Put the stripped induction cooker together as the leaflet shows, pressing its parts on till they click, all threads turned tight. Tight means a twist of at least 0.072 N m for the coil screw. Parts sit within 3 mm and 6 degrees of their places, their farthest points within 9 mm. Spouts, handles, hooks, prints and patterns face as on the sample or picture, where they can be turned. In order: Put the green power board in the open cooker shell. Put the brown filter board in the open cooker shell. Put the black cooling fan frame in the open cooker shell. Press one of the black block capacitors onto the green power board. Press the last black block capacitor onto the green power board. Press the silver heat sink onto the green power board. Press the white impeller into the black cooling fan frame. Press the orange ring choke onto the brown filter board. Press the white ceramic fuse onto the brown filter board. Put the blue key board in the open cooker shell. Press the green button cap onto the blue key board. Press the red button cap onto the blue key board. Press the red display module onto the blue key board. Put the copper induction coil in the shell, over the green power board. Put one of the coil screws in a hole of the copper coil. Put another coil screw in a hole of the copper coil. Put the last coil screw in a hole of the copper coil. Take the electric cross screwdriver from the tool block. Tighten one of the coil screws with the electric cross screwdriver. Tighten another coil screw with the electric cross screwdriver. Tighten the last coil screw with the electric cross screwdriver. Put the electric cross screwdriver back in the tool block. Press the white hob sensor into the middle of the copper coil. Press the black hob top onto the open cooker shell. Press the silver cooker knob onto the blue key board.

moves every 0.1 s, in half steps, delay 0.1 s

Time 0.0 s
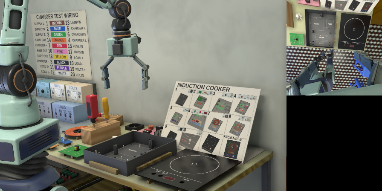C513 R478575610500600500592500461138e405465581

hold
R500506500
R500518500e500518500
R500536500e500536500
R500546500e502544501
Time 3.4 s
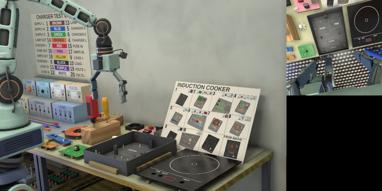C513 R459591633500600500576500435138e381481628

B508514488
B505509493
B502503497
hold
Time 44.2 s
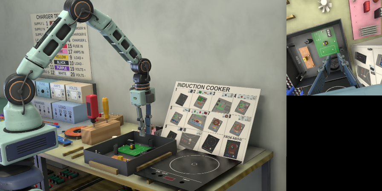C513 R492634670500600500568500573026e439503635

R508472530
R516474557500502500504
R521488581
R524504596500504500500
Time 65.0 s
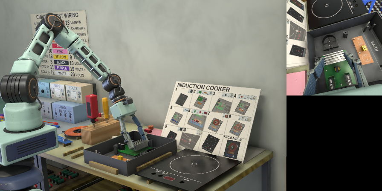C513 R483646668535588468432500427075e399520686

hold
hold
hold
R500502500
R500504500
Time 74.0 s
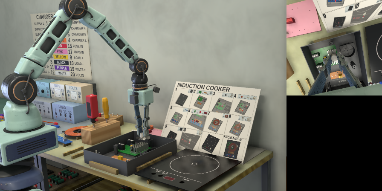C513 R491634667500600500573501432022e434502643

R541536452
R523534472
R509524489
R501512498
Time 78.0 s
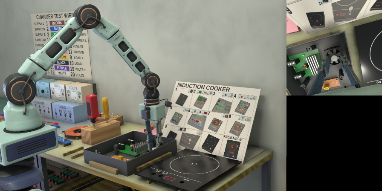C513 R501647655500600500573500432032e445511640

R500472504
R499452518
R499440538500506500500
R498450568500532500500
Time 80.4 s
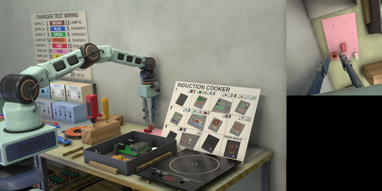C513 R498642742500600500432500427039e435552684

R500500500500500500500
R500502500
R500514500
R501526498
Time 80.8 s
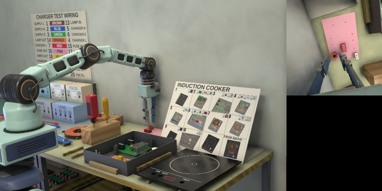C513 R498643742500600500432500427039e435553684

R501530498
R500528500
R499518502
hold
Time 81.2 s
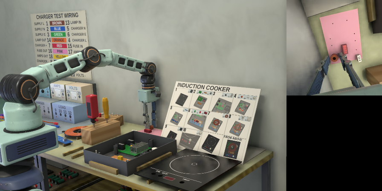C513 R498649742500600500432500427039e436556684

hold
R500500500500500500477
hold
hold
hold
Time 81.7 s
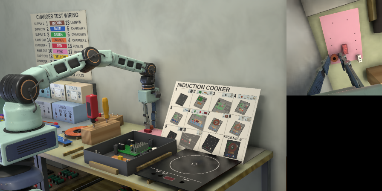C513 R498649742500600500432500427031e436556684

hold
hold
hold
hold
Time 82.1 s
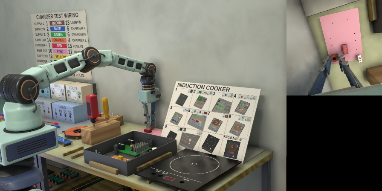C513 R498649742500600500432500427025e436556684

R501488498
R499474497
R494450490
R491434476
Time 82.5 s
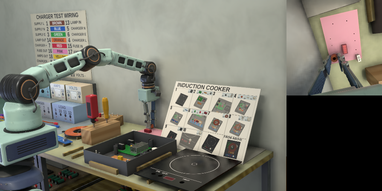C513 R498647742500600500432500427025e435554684

R479436449500498500500
R468452422
R459474406499498502500
R458490400
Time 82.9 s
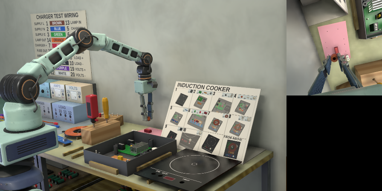C513 R494634731500600501432501426025e428532681

R457500397497498501500
R455502396e466436467
R455502396497498501500
R459500398
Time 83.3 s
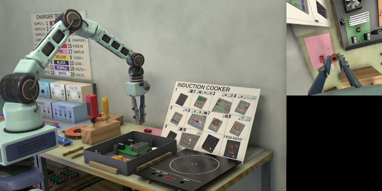C513 R484633710501600501434501425025e420514673

R458500400496498502500
R457502397
R457502397
R460500401499498502500
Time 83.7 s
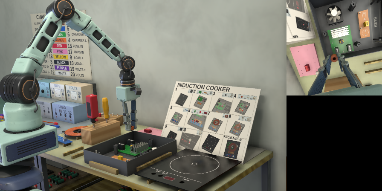C513 R475633688500600500435500424025e416503663

R458500400
R460502401497498501500
R461514402497498501500
R462528409
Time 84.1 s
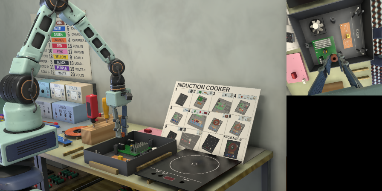C513 R465633666500600500436500423025e413494651

R471546430
R480558454500498500500
R491550476
R496532491
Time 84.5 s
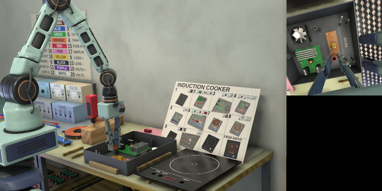C513 R459643650500600500437500423025e419495646

R498516499
hold
hold
hold
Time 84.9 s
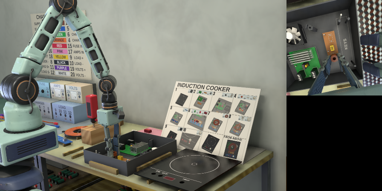C513 R458647649500600500437500423025e423497647

hold
R502502501
R503504502
R502508501
R500510500
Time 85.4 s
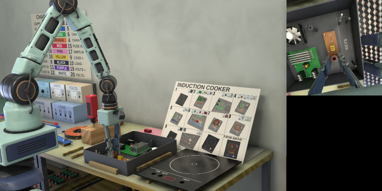C513 R459648650500600500437500423025e423497647

hold
hold
R500500500
R500496500
hold
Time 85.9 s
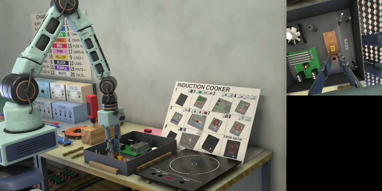C513 R459648650500600500437500423025e424498647

hold
hold
R498500499
hold
R500504500
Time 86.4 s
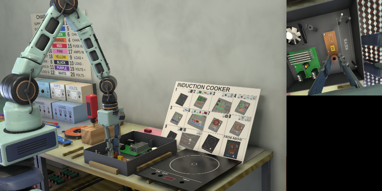C513 R458648649500600500437500423025e423497647

R500506500
hold
R500502500
hold
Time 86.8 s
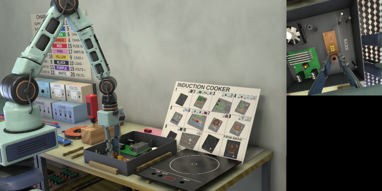C513 R458649649500600500437500422025e424498647

hold
R500498500
R500494500
hold
hold
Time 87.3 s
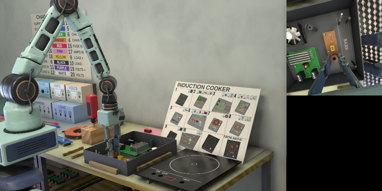C513 R458648649500600500437500423025e423497647

hold
R500500500499502502500
hold
R500504500
R499508497
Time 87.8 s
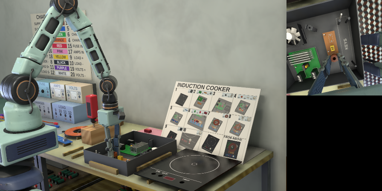C513 R458648650499600500436499423025e423497647

hold
hold
R500500500
R500496500
hold
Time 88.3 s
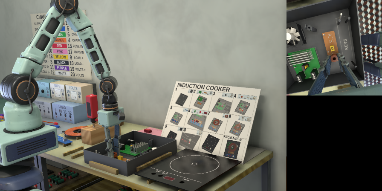C513 R458648649499600500436499423025e424498647

hold
hold
R500500500501492498500
R500500500501484498500
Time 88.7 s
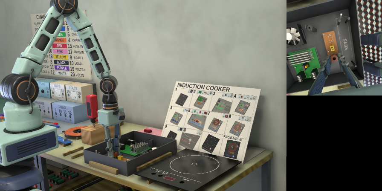C513 R458648649499600500436499423025e423498647

R500504500
R502506501
R500506500
R500502500
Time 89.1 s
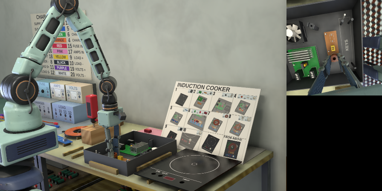C513 R459649649500600500442500419025e424498646

hold
hold
R500510500
R500520500
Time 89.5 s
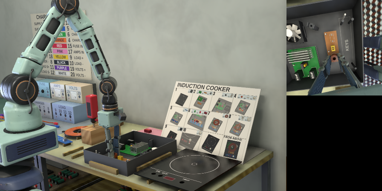C513 R459649649500600500442500419025e425498647

R500524500
R500530500
hold
hold
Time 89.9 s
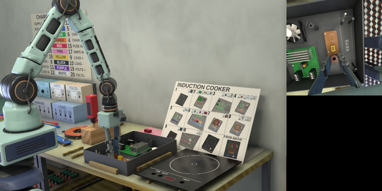C513 R458650649500600501442501419025e426498646

R500516500
R500504500
R500502500
R500502500500500500510
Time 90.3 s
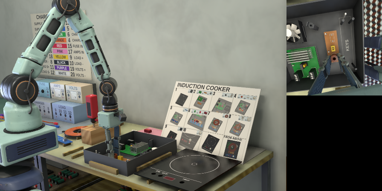C513 R459650649500600500442500419025e425498646

hold
hold
hold
R500498500
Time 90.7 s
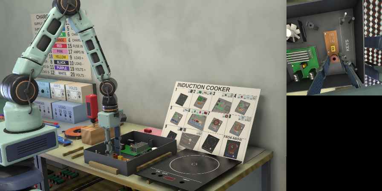C513 R459650649500600500442500419035e426499646

R500492500
R500484500
R500480500
R498482499
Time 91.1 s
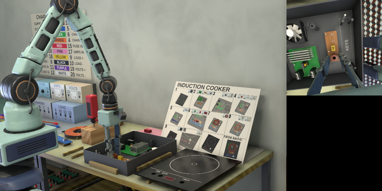C513 R458648649500600500442500419035e424497646

R500488500
hold
hold
R501502498500500500465
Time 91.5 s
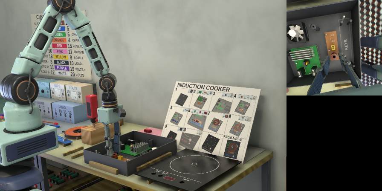C513 R458645649500600500442500419035e422496646

hold
R500500500
hold
hold
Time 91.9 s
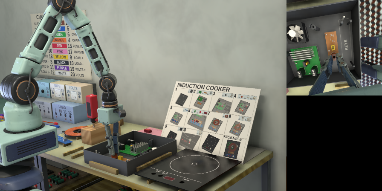C513 R458646649500600500442500419008e422496646

hold
R500502500
R500506500
R500512500
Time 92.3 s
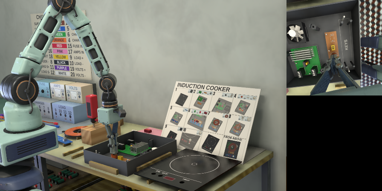C513 R459646649500600500442500419000e422496646

R500516500
R500516500
R500524500
R500530500
